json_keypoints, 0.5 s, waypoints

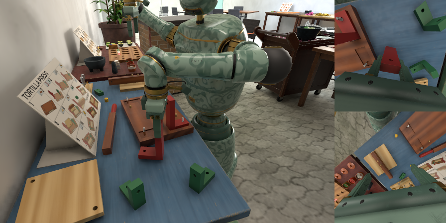R 373 -243 333, 0 0 -100, 57 82 0, 110. L 525 333 123, 0 0 -100, 57 82 0, 44. Base. Camera 731 789 483, -40 -76 -51, -88 48 -3
{"right": {"points": [373.1, -242.9, 452.5, 336.2, -296.4, 332.5, 409.7, -189.2, 332.5]}, "left": {"points": [524.8, 333.9, 243.0, 543.0, 359.3, 122.9, 506.5, 307.3, 123.1]}, "base": [0.0, 0.0, 0.000]}

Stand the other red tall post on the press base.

{"right": {"points": [372.7, -243.3, 452.6, 335.9, -296.7, 332.5, 409.4, -189.5, 332.6]}, "left": {"points": [501.0, 276.3, 310.9, 509.1, 301.2, 190.8, 493.6, 250.1, 191.0]}, "base": [0.0, 0.1, 0.000]}
